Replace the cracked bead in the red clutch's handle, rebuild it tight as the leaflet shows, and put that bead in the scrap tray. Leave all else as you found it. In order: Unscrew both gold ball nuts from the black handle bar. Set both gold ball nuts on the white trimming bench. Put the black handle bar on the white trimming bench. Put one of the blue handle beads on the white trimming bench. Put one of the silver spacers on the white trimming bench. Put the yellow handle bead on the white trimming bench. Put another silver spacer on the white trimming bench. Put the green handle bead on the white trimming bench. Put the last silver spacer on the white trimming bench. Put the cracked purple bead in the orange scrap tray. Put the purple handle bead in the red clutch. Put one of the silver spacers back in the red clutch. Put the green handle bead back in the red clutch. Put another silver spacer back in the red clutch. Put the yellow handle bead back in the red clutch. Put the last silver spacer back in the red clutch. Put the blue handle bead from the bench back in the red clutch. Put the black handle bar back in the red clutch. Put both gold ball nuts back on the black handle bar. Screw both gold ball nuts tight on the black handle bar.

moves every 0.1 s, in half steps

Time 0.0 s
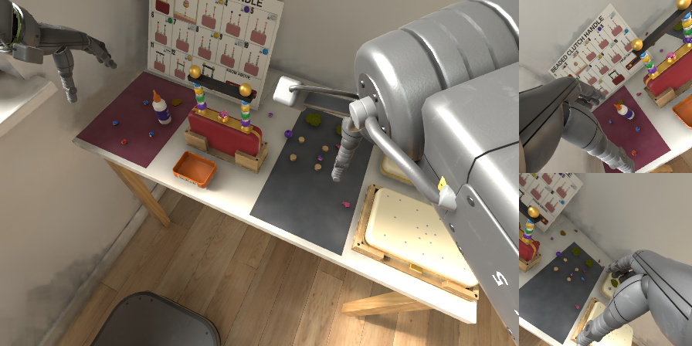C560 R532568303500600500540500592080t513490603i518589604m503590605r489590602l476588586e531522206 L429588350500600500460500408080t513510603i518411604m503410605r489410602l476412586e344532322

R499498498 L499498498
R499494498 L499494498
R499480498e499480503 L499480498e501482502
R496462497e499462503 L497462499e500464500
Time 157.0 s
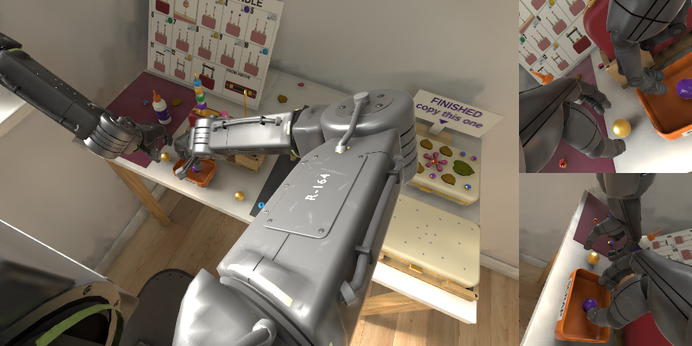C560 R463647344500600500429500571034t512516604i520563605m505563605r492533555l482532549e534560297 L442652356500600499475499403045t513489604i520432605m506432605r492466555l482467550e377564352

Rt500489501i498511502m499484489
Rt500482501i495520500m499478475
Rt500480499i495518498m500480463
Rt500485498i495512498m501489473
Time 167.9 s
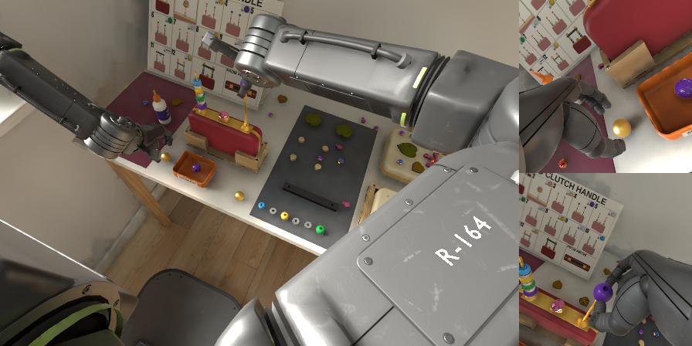C560 R498598359467594512542503591010t514522591i515552591m505538554r491536548l482534544e554538278 L442652356500600499475499403045t513489604i520432605m506432605r492466555l482467550e377564352

R497520499t499505498i501491496
R499526498t499503498i501492497
R499538498t499502498i501493497
R498556497t499501498i501494497e496532509
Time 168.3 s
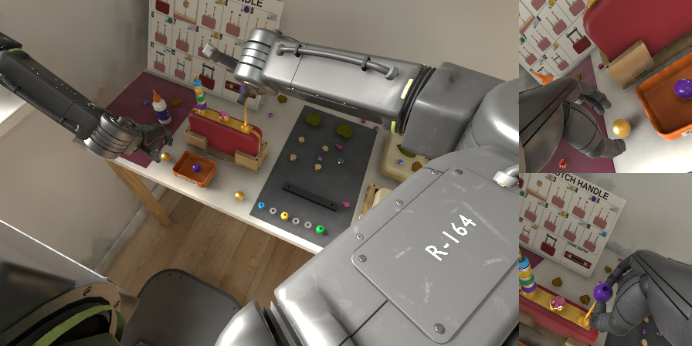C560 R498604359468594512542503591010t514522591i515552592m505538553r491536547l482535543e554541280 L442652356500600499475499403045t513489604i520432605m506432605r492466555l482467550e377564352

R499572498t499500499m500500501e492538514
R501580497i501495498m500500502r500500501l501500501
R501582497t500503498i501493497
R500580496t501507497i502491495m500500501
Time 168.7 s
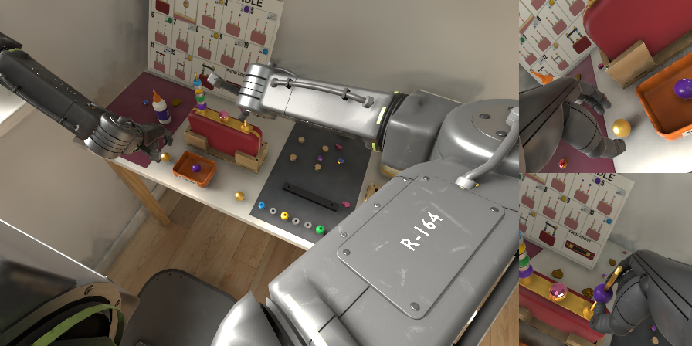C560 R498617359468594512542503591011t514521591i515551591m505537555r491536548l482535544e553548281 L442652356500600499475499403045t513489604i520432605m506432605r492466555l482467550e377564352

R500572496i502490495m500500499r500500499l500500499
R498556497t500506497i502491495m500500498
R498536497t499505498i501491496e492520507
Rt499503498i501492497
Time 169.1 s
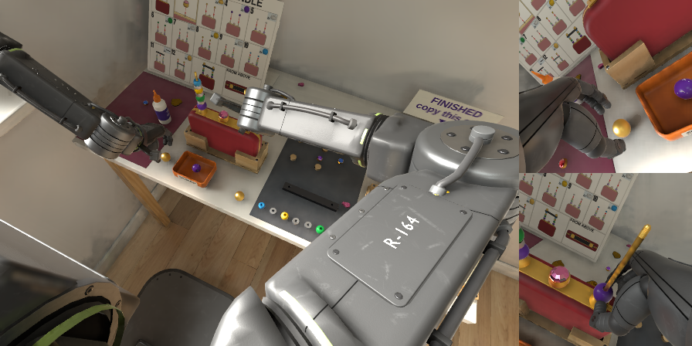C560 R498627359468594512542503591010t514522591i515552592m505538553r491536547l482535543e551555282 L442652356500600499475499403045t513489604i520432605m506432605r492466555l482467550e377564352

R501506497t499502498i501493497
Rt499501498
Rt499500499i501494498m500500501l500500501
Ri501494497r500500501
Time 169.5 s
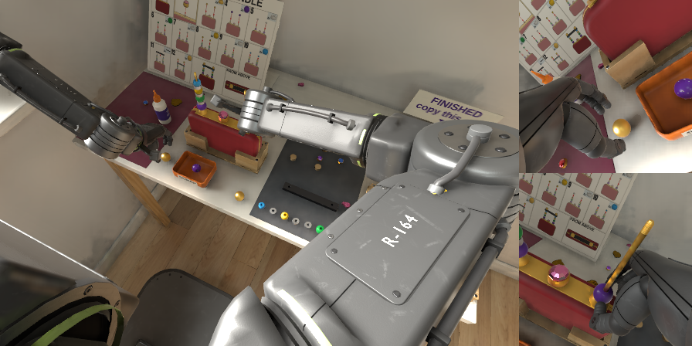C560 R498627359468594512542503591011t514521591i515552592m505537553r491536547l482535543e551555282 L442652356500600499475499403045t513489604i520432605m506432605r492466555l482467550e377564352

Rt500503498i501493496
Rt500505498i501492496
Rt500506497r500501499l500500499
Ri502491496m500500499
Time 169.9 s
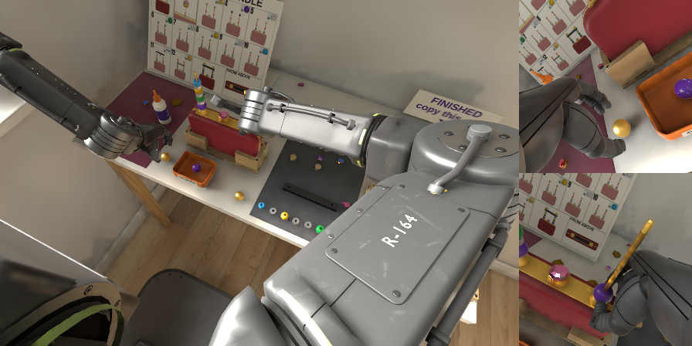C560 R498627359468594512542503591010t514522591i515552592m505538554r491536548l481535543e551555282 L442652356500600499475499403045t513489604i520432605m506432605r492466555l482467550e377564352

Ri502491496
Rt500503498i502492496
Rt500501499i501493497
Rt499500499i500494497
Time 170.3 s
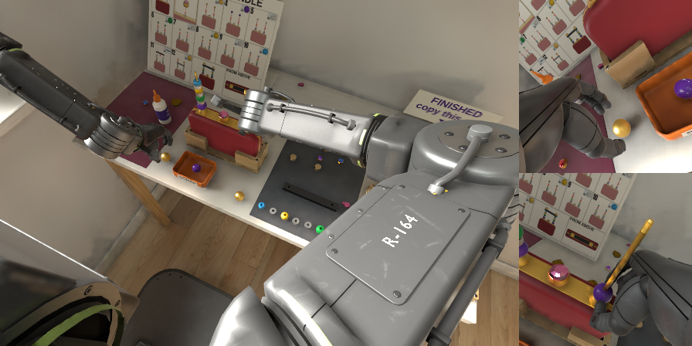C560 R498627359468594512542503591010t514522591i516552592m505537553r491536547l481535543e551555282 L442652356500600499475499403045t513489604i520432605m506432605r492466555l482467550e377564352

Rm500500501r500499501l501500501
Rt500501499m500500502
R501500497t500502499
Rt500501499i500498499m500500499
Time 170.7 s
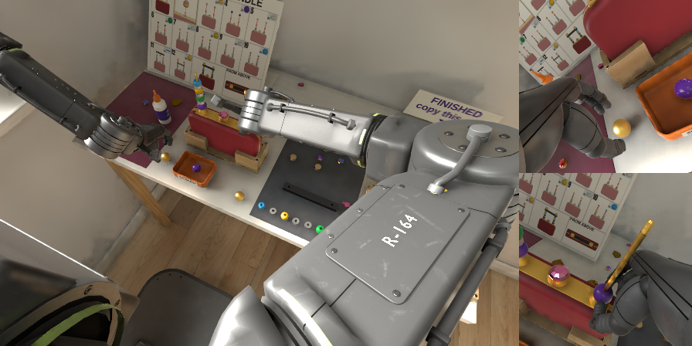C560 R498627359468594512542503591011t514521591i515551591m505537555r492535548l482534544e551555282 L442652356500600499475499403045t513489604i520432605m506432605r492466555l482467550e377564352

Rt499500500i500501500r500501499l499500499
Rt500499500i500501500
Rt500498500i500501500
Rt500497500i500502500
